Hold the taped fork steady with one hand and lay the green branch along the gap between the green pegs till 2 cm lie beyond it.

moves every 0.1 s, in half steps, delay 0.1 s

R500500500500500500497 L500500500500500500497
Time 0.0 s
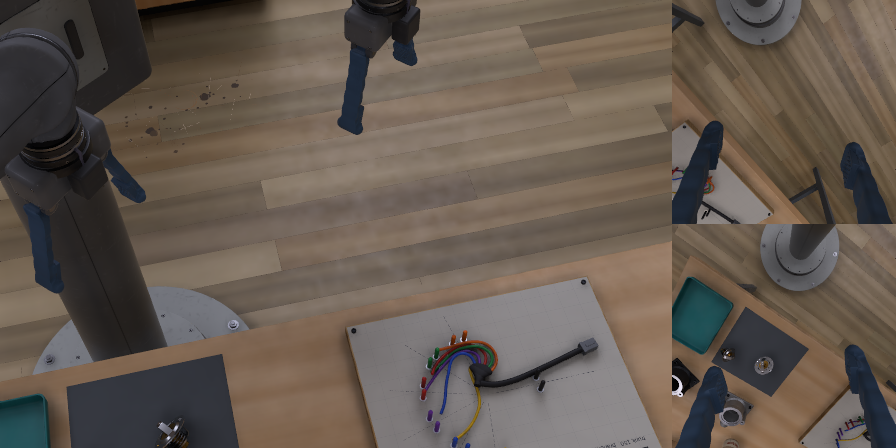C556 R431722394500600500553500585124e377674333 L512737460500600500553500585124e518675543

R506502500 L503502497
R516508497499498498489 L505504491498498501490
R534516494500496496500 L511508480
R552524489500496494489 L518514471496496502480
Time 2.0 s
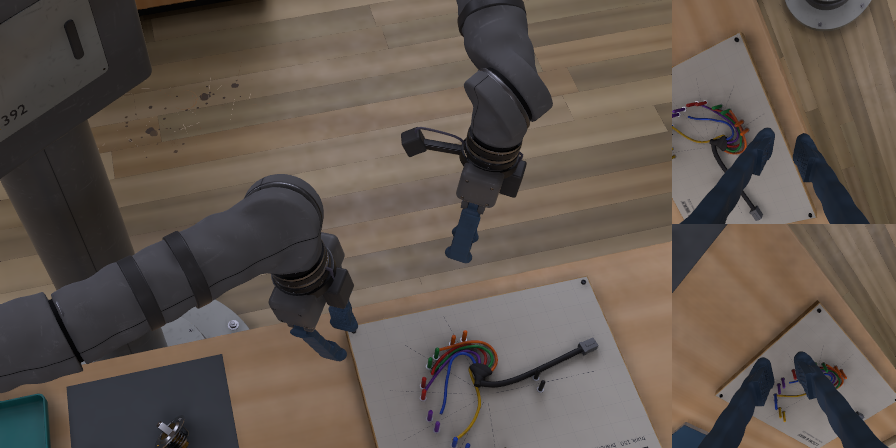C556 R504761380523597500533492594023e413699347 L541765414488598485530518594022e530685504

R598566480496492486500 L534546447493490503500
R584558484497494488500 L527538456494492502500
R566546487498496490500 L523528467496494502500
R547534493499496492500 L516522476496496502500
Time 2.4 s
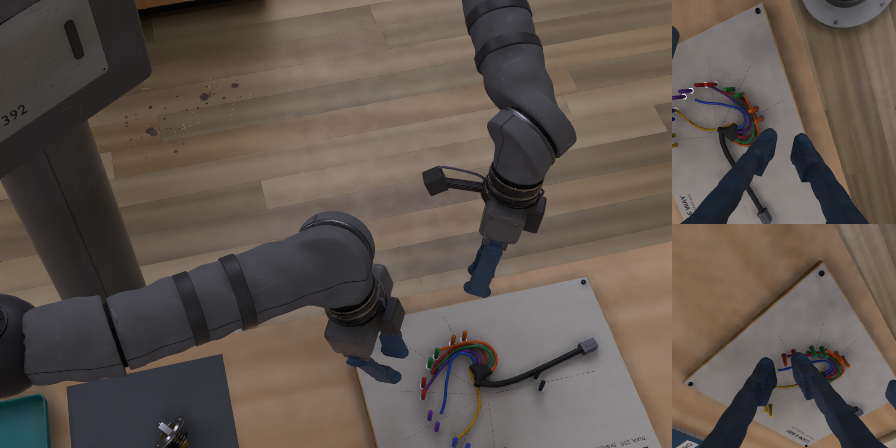C556 R517770378528596500529491595017e419704352 L545771407487597482525521594017e530689498

R531520496 L511514485
R516510497498498496497
hold
hold
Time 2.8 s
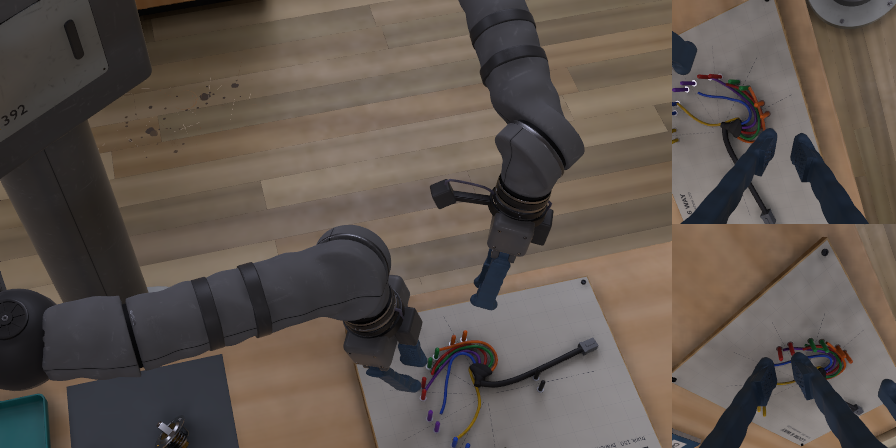C556 R522774377531595500527491596017e422708356 L547774405486597480524523594017e530692495

hold
hold
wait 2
R502500499504506498500 L500500500500492500500
R504500500507512497500 L502500499502484499500e500492500
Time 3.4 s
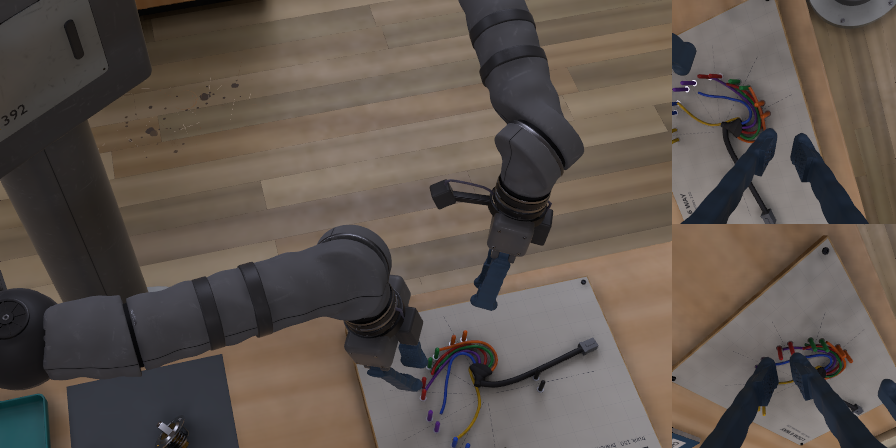C556 R523774377531595500527491596014e422708356 L547774405486597480524523594017e530692495

R507500501514520496500 L503498497503470501500e499490503
R512500503519528494500 L507498495503456501503
R517500504527538491500 L508498494504440500500
R521500504532548489497e486544493 L511500495504426500500
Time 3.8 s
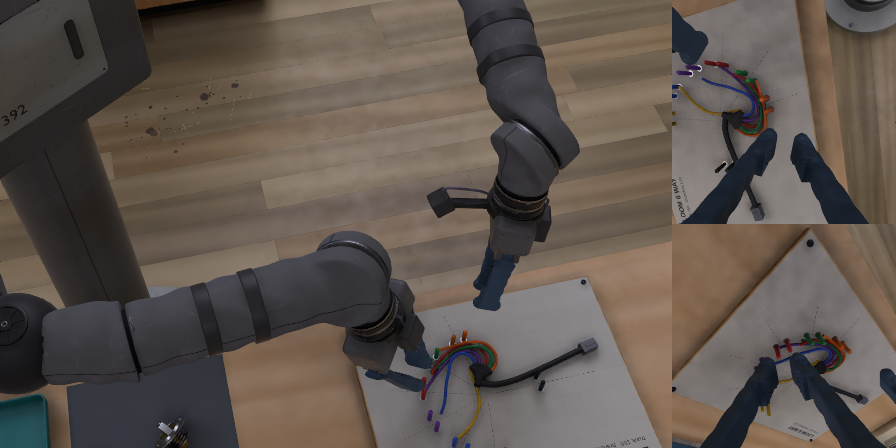C556 R524773377533594504537483591014e421709355 L548774404490597479507522597017e530691495

R524500505538554488500 L510498494503418501500
R526502504544560490496 L510500494500412500500
R528502505546560491500 L510500494498410501500
R528502505548562491497 L512500493498410501500
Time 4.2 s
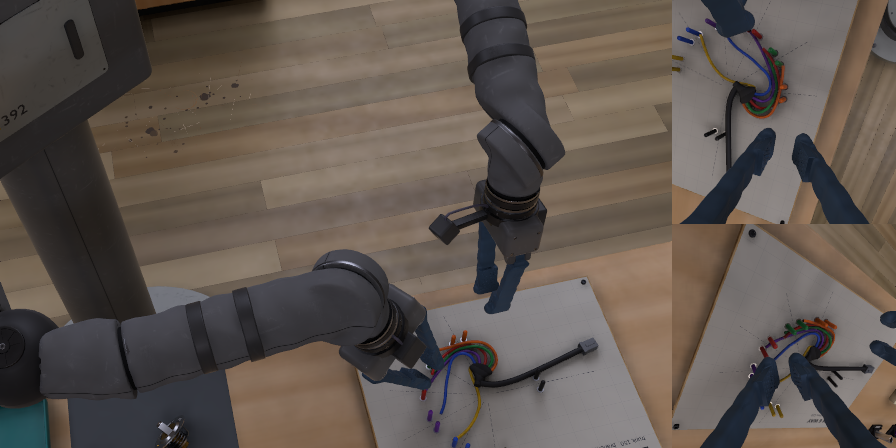C556 R528774379541590513563461567010e419718355 L550773403500598478458520589020e530689496

R526502506549560492500 L512502493494410502500
R526504504552560495500 L511502491492410501500
R528504505553558497500 L509504490489410500500
R528506505556556498500 L506504489487410501500
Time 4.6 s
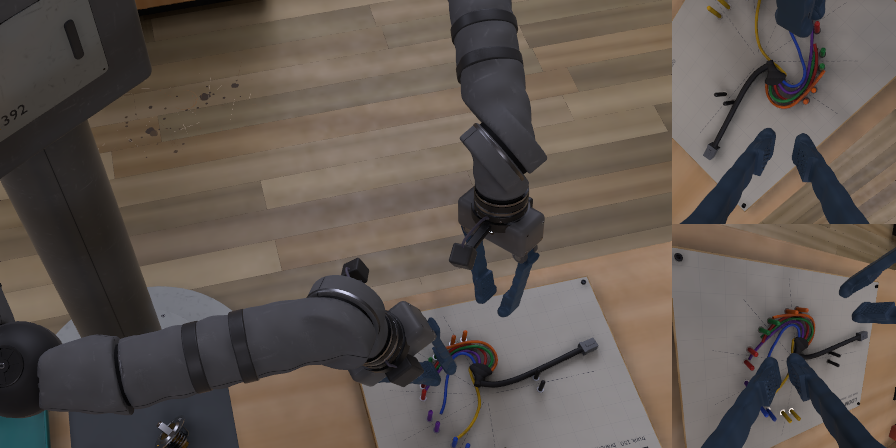C556 R533774379550584523579445529008e417726356 L551774402511597478421522557020e530689496

R528506505556554500500 L505506487484410503500
R526508504557552502503 L505506485482410503500e499502492
R526508506558552504503 L502508484479412502500
R526510506559550506503e498552527 L501508482479412502500
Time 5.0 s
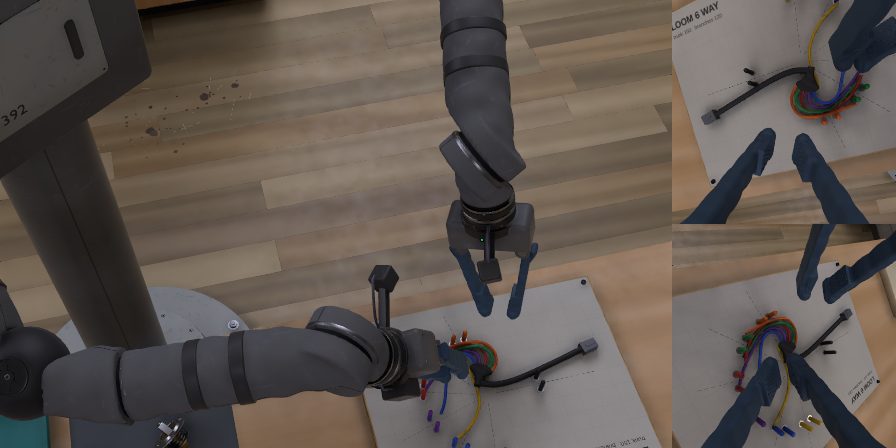C556 R537775380557576532582444487008e417733358 L552775400521595477403523510020e530690495

R526512506561550507503 L499508481477412503500
R528512505562548509489 L499510481473412503500
R528514504563546510500 L499510481471414503500
R526512506563542510500 L499512481470416502500
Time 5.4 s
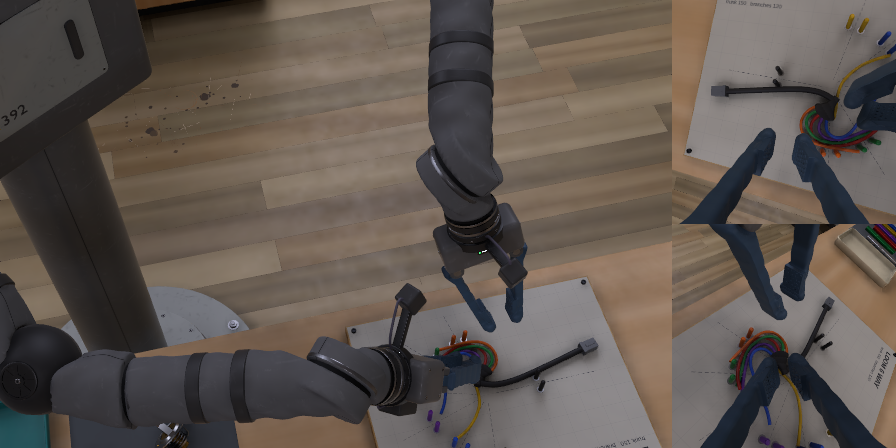C556 R541777381563566540576460448000e417740364 L552776397530592477410520461020e530693492

R526514504561538511500 L498512479468418502500
R524514505557536513500 L498512479468422502500
R521512504550530511500 L497512484468430502500
R517510504541524509500 L498510486472440501500
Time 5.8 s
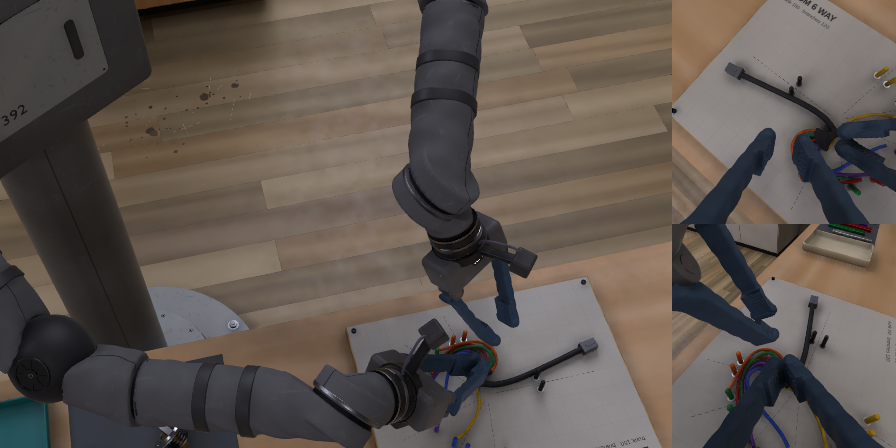C556 R545779382567557547565486425000e420743369 L552778394539589476435509424020e530697489

R512508502531518507500 L498508490478456500500
R507504501521512504500 L499504492487470501500
R505502502512508503500 L500502496492482501500
hold
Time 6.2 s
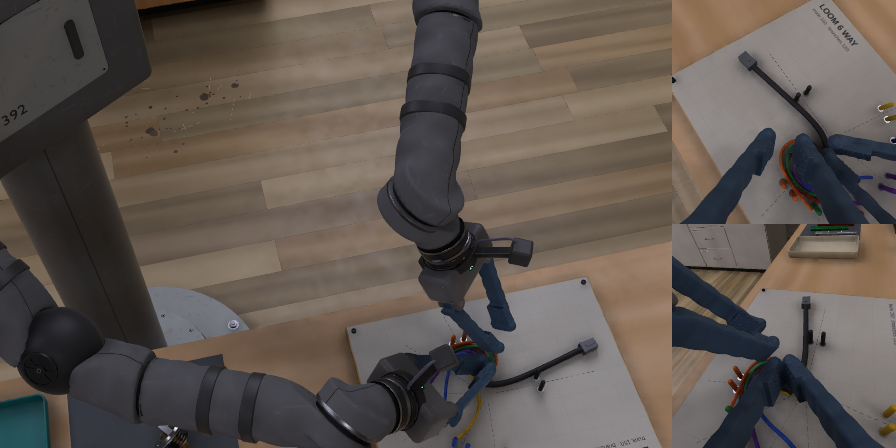C556 R547780382570552550559498419000e420744371 L551779392544587477451501413020e530699488

hold
hold
hold
R501508502 L497508497500502500493
R502514504 L493514494502504499490
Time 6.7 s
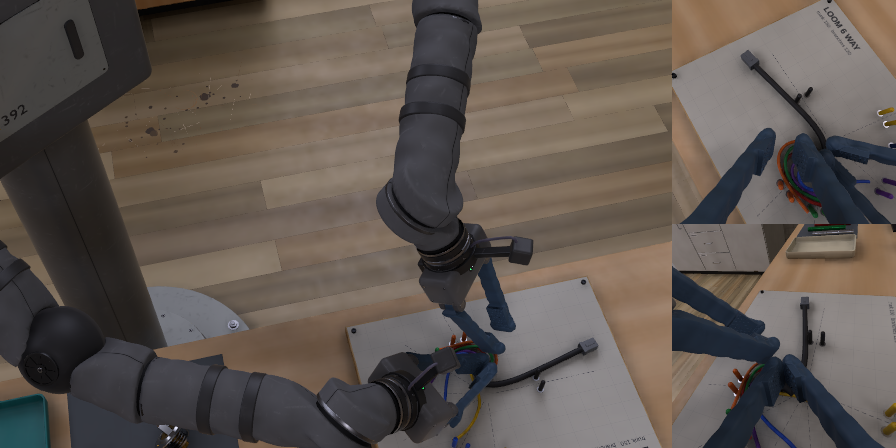C556 R547780383570552549558500418000e420744371 L551779392544587477454500411020e530700487

R502520506 L491522493502506499500
R502518506 L492524492500506500500
R502514504 L493524494
L496522495
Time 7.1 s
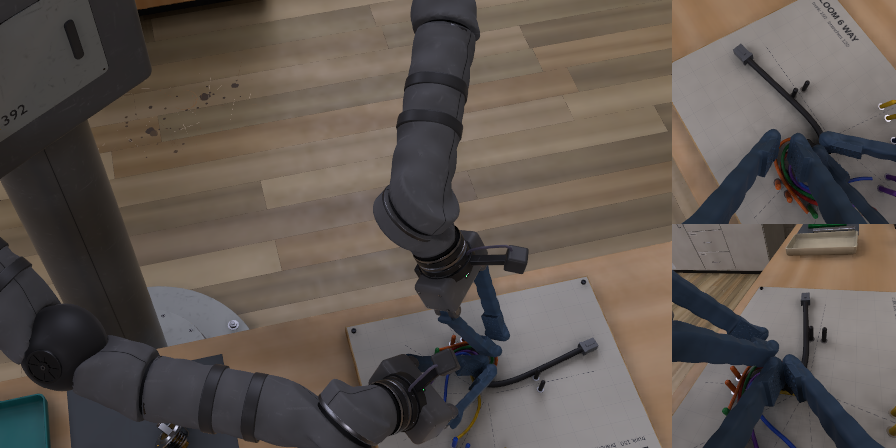C556 R547783383570552549558500418000e421745372 L550783391543587476451500413009e530702486

L497520497
L497518499
L500514500
hold
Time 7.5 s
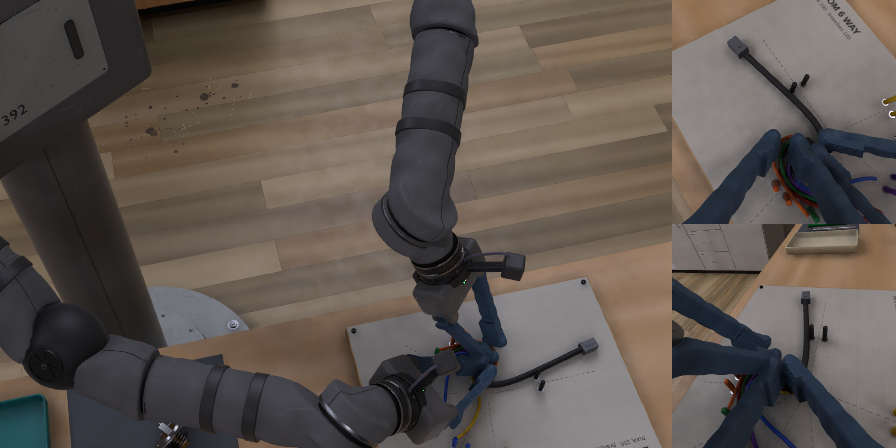C556 R547783383570552549558500418000e421745372 L550786391543587475451500413009e529704486

L500504500
hold
hold
hold
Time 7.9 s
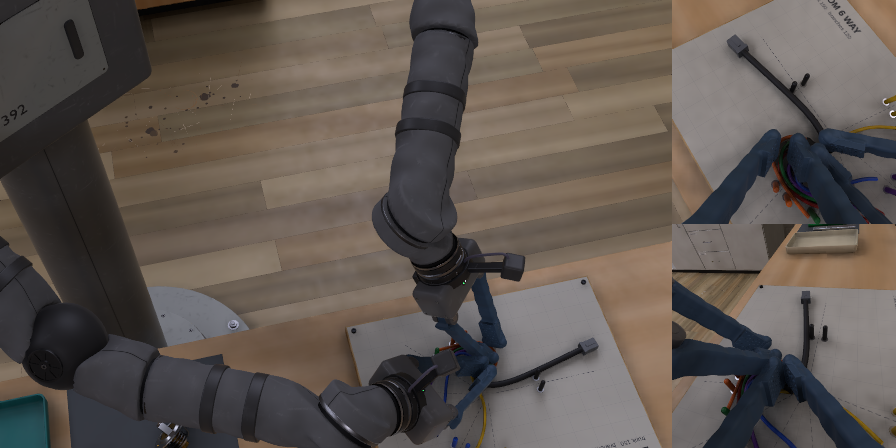C556 R547783383570552549558500418000e421745372 L550786391543587475451499413009e529704486

hold
hold
L500504500502502499491
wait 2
L500504500500500500500
hold
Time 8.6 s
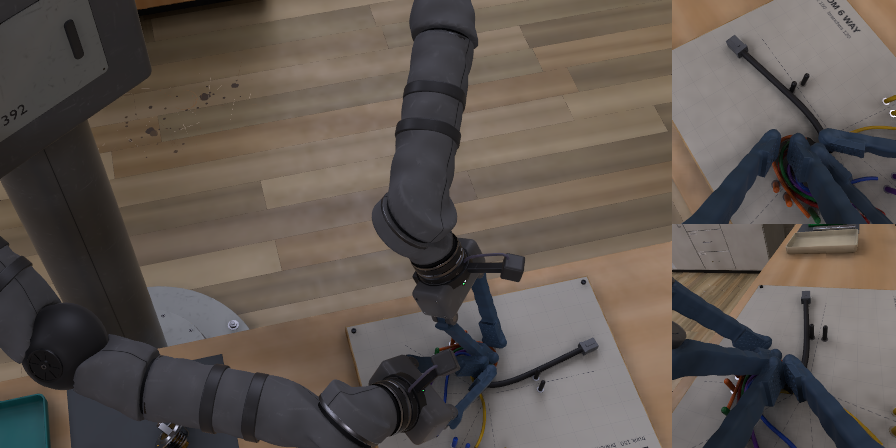C556 R547783383570552549558500418000e421745372 L550786391543587475450500413009e529704486

hold
hold
L500502500
hold
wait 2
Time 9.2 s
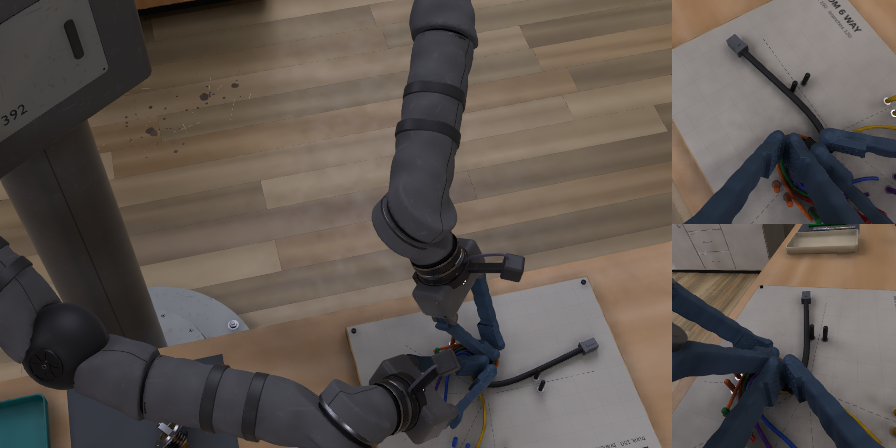C556 R547783383570552549558500418000e421745372 L550786391543587475451500413000e529704486

R500502500
R500504500 L500502500501500502500
R500506500 L499502498502500504500
R500506500 L499500498502500510500
R500508500 L499500498501500517500
L502498499502502525500
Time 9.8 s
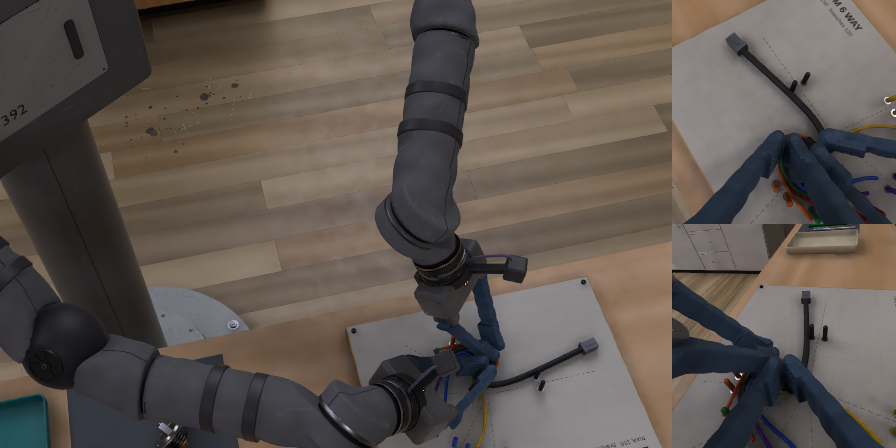C556 R547783383570552549558500418000e421745372 L550786391541588476451499413000e529704486

L502496499502502532500
L502494499504502535500
L501492497504502540500
L501494497504504540500
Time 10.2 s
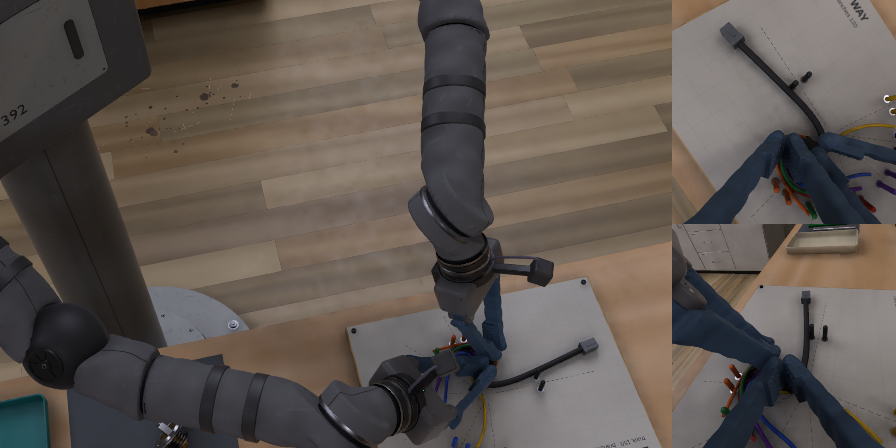C556 R547783383570551549558500418000e421745372 L550785391523595478451491413000e529704486

L500494496502506540500
L498494496501506539500
L499494498501504534500
L499494498501504528500
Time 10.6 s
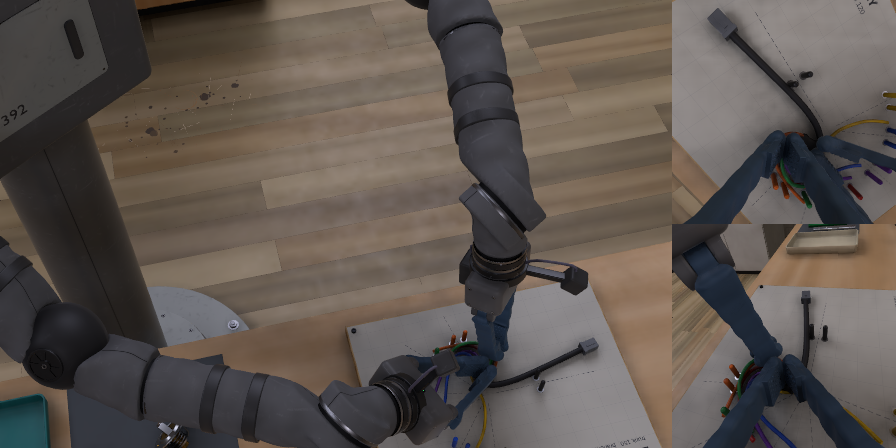C556 R547783383570551549558500418000e421745372 L550784390501598478451482415000e529706484

L499498498500502520500
L499498498501502513500
hold
hold
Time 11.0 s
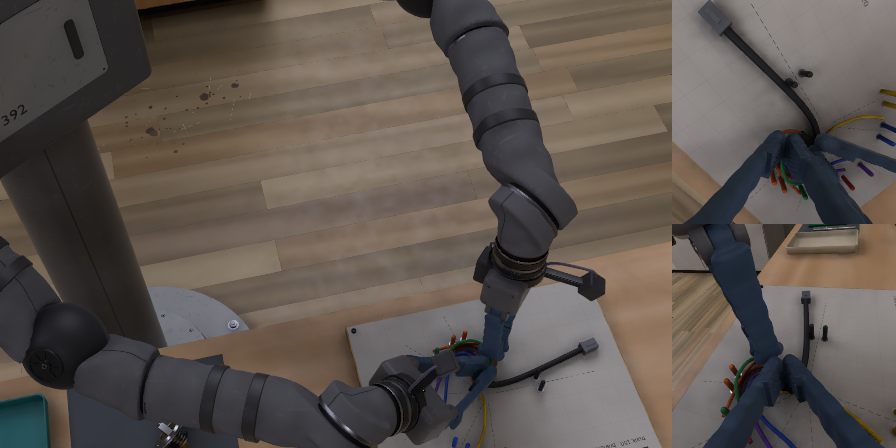C556 R547783383570551549558500418000e421745372 L550784390492597479452478415000e528707482

L500500500500500500500
hold
hold
hold
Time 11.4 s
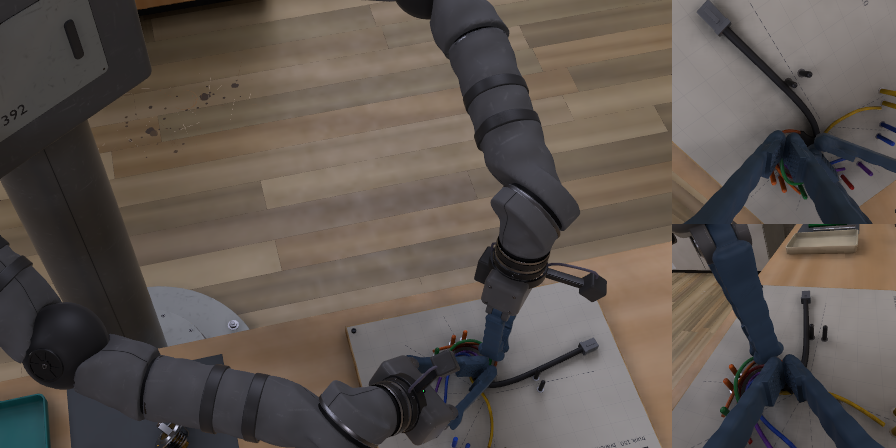C556 R547783383570551549558500418000e421745372 L550784390492597479452478415000e528707481

hold
hold
hold
hold
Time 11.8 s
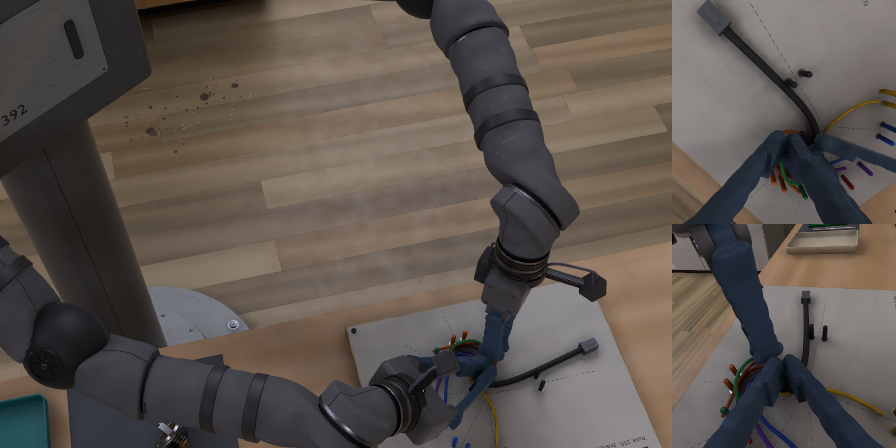C556 R547783383570551549558500418000e421745372 L550784390492597479452478415000e528707482

hold
hold
hold
hold
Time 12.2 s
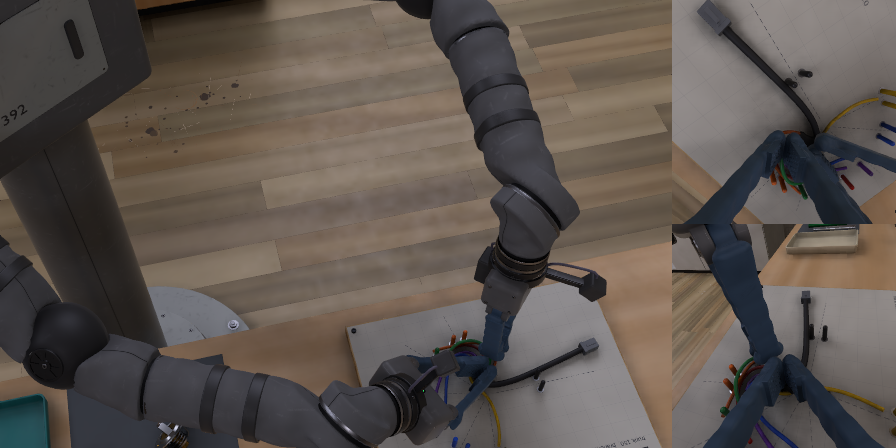C556 R547783383570551549558500418000e421745372 L550784390492597479452478415000e528707482

hold
hold
hold
hold
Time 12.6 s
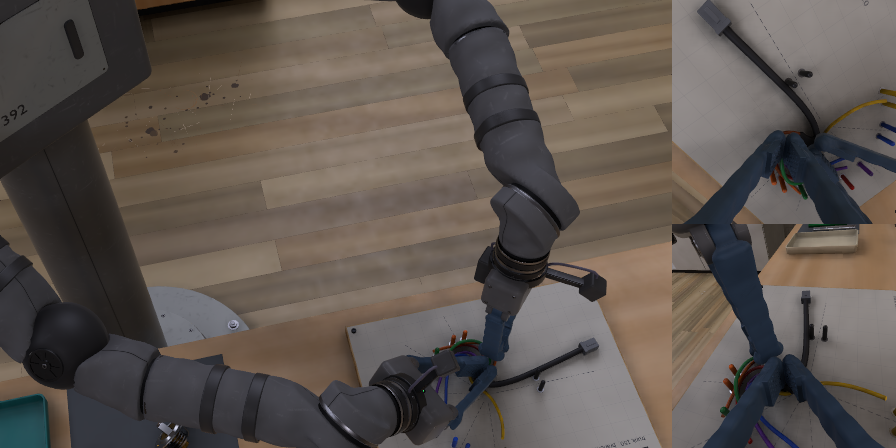C556 R547783383570551549558500418000e421745372 L550784390492597479452478415000e528707482

hold
hold
hold
hold
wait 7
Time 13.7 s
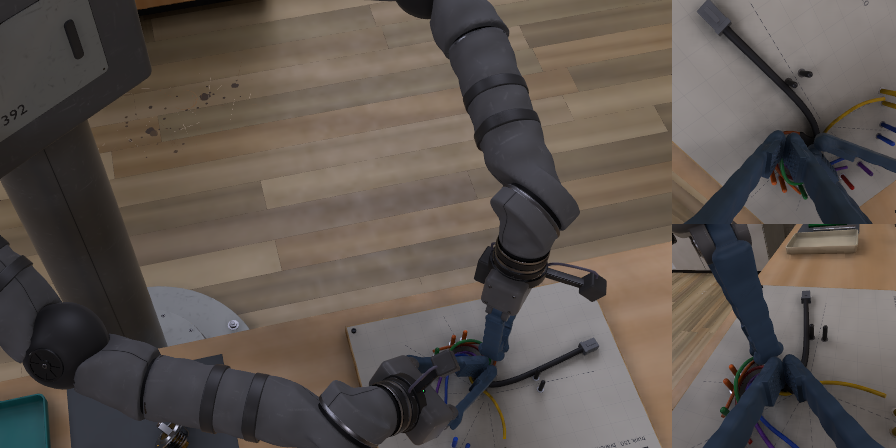C556 R547783383570551549558500418000e421745373 L550784390492597479452478415000e528707482

hold
hold
L502500499497502503500
L502500499494502507500
L503500497492504512500
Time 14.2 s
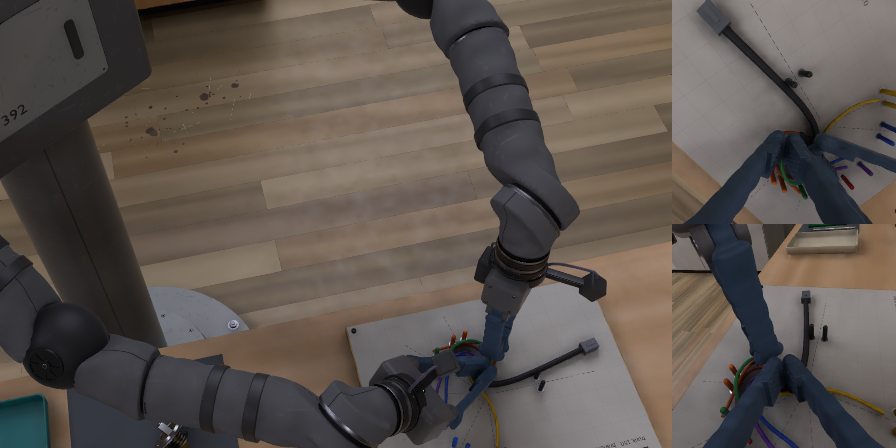C556 R547783383570551549558500418000e421745373 L550784390492597479452477415000e528707482

L503498497488508518500
L502496495484510524500
L502498495480512530500
L502498495477514533500
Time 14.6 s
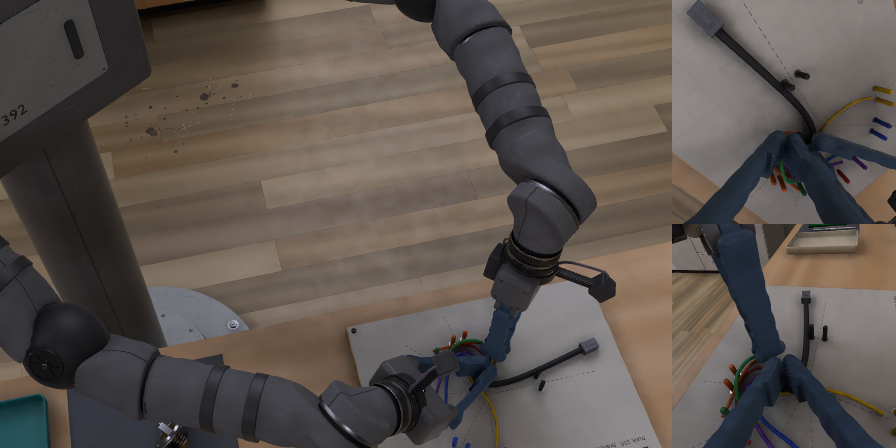C556 R547783383570551549558500418000e421745373 L550784389481594473451467419000e528710482

L502496495477514533500
L502496495478512531500
L502496495481510527500
L500498496486508519500
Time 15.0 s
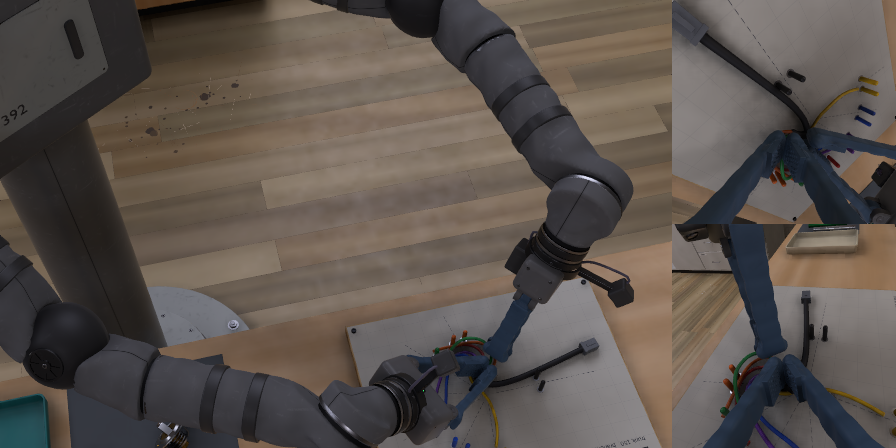C556 R547783383570551549558500418000e421745373 L550783389464586465453451427000e527714479

L501498497490506513500
hold
hold
hold
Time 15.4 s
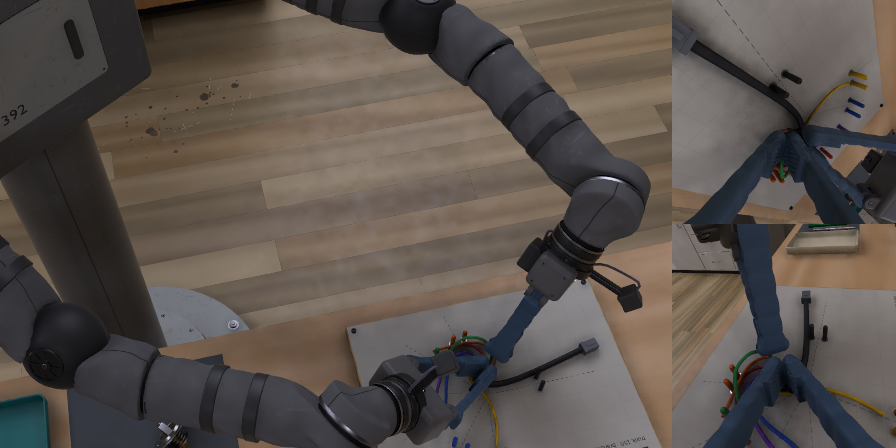C556 R547783383570551549558500418000e421745373 L551783388455580461455442432000e525716475

hold
hold
L501500497499504498500
L501500497497508497500
L503500497494514492500
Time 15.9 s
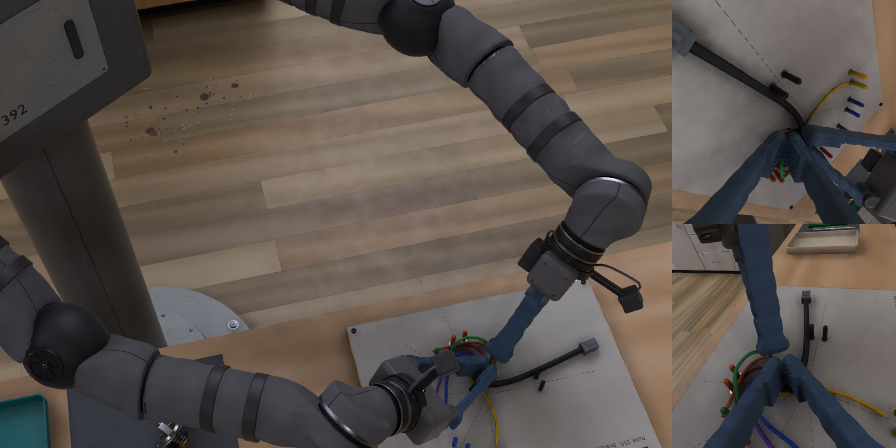C556 R547783383570551549558500418000e421745373 L551783388454580461454441433000e525716475

L506500498490518487500
L507500497488526481500
L508500494484532478500
L508500494483536475500
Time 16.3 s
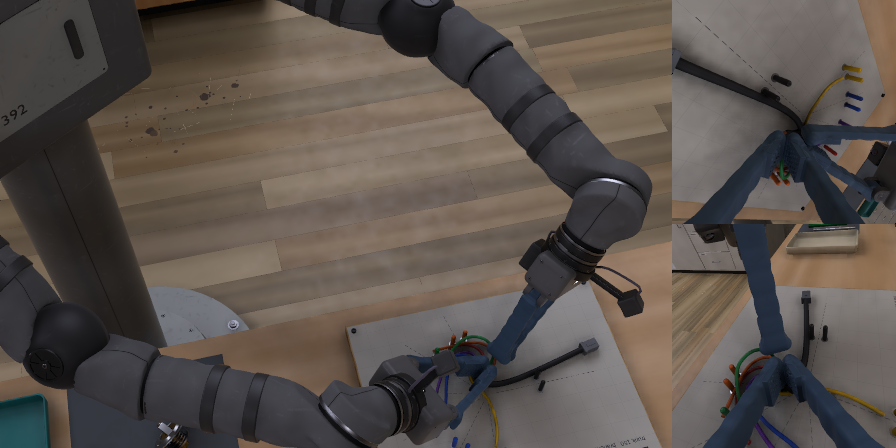C556 R547783383570551549558500418000e421745373 L551783388456581462443442442000e525716474

L508500492482538473500
L507500495482538473500
L507500495483540475500
L505500496483540475500
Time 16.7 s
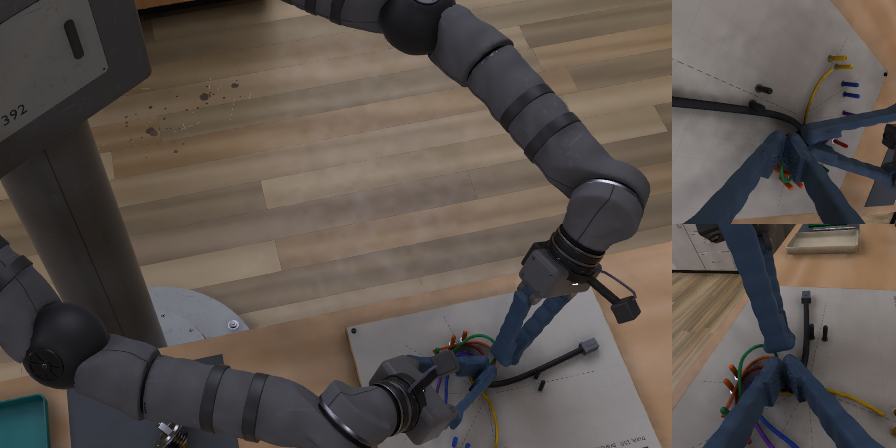C556 R547783383570551549558500418000e421745373 L552783387460584462425447461000e525715474

L505500496483540475500
L503500497485540474500
L503500497485540474500
L501500497485542476500
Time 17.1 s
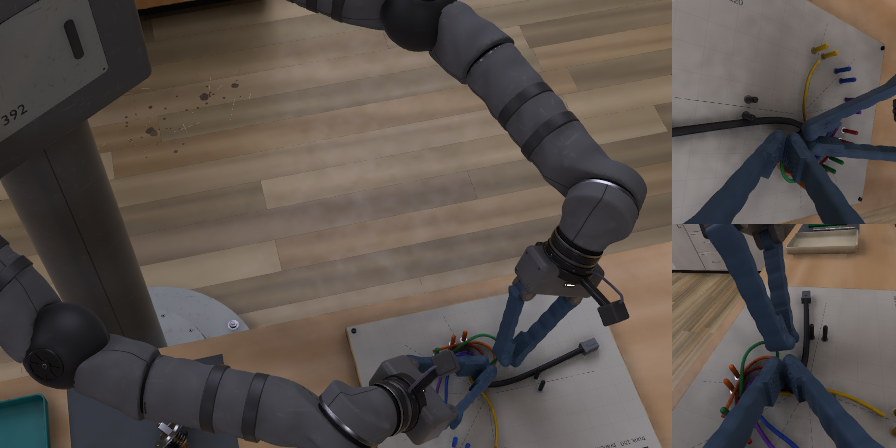C556 R547783383570551549558500418000e421745373 L553783386464586463412456484000e525714475

L501502497485542476500
L500502500486542478500
L500502500488544477500
L500502500488544477500
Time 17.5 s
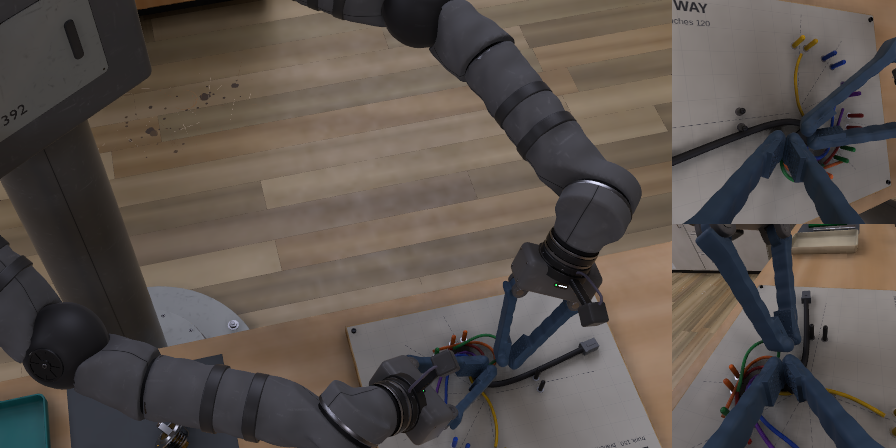C556 R547783383570551549558500418000e421745373 L553783386468588465405470512000e526713476

L499502498488544477500
L498502501488544477500
L499502503489544479500
L497502503489544479500
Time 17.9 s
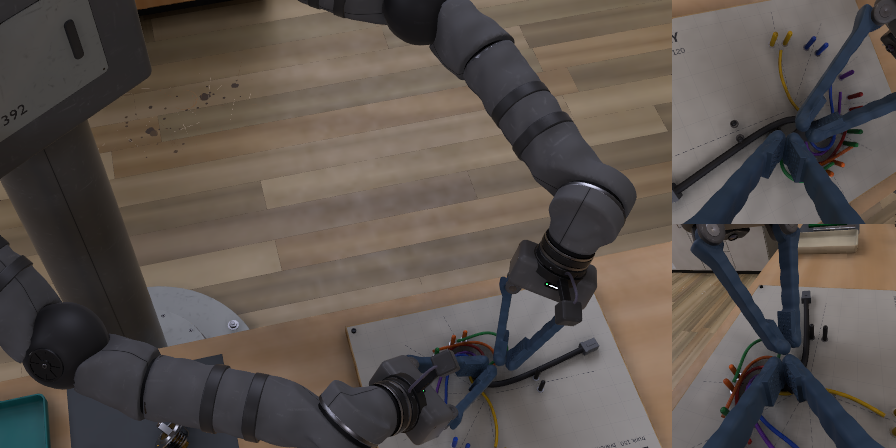C556 R547783383570551549558500418000e421745373 L553783386470589466408482534000e526713476

L497502503491544480500
L495502504491544480500
L495500504491542480500
L496500506492538482500
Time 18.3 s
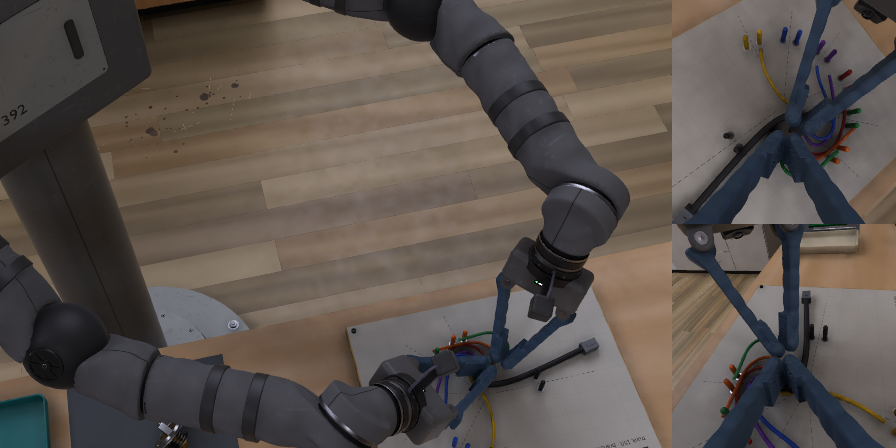C556 R547783383570551550558500418000e421745373 L552783386473591468417495556000e526712477

L496500506494532485500
L497502503495524489500
L499502503497518493500
hold
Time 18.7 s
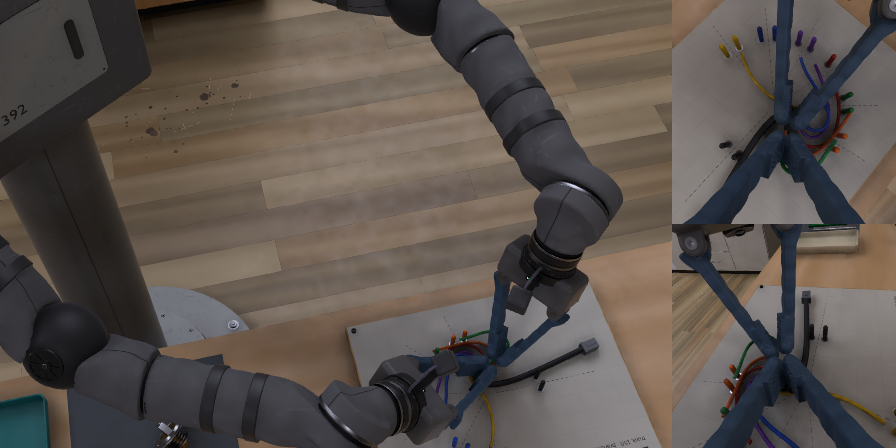C556 R547783383570551550558500418000e421745373 L552783387475592470428503570000e527711479

hold
hold
hold
L502500499498504501500
L501500497494508502500
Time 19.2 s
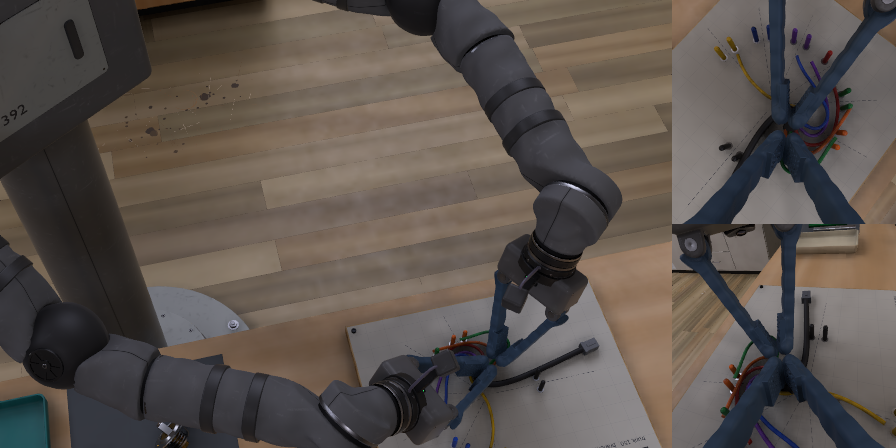C556 R547783383570551549558500418000e421745373 L552784387475592470431505572000e527711479

L503498497489514505500
L504498494484520504500
L505498491481526506500
L506498489476530506500
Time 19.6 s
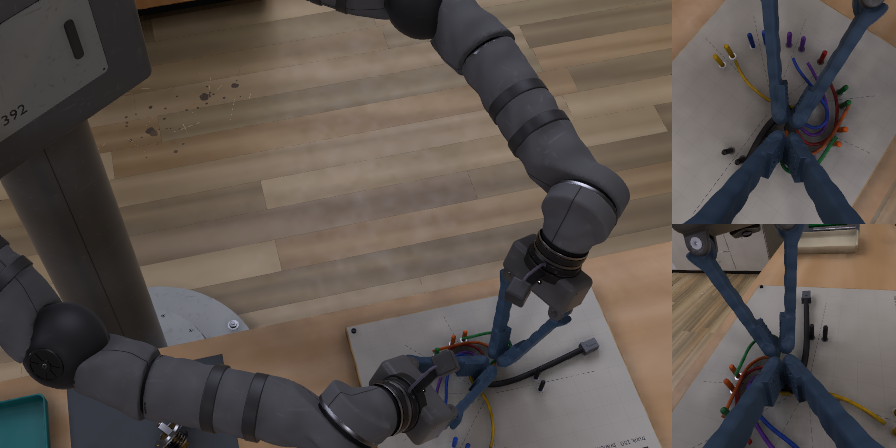C556 R547783383570551549558500418000e421745373 L552783387471590467437508577000e527712478

L504500490476528506500
L503500492478526505500
L503500492482520503500
L501498493486514504500
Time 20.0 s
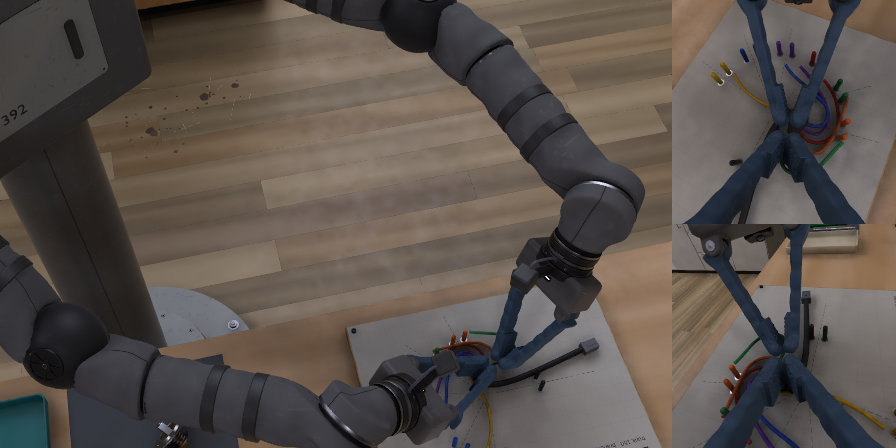C556 R547783383570551549558500418000e421745373 L553783385462584461449516584000e525715475

hold
hold
hold
hold
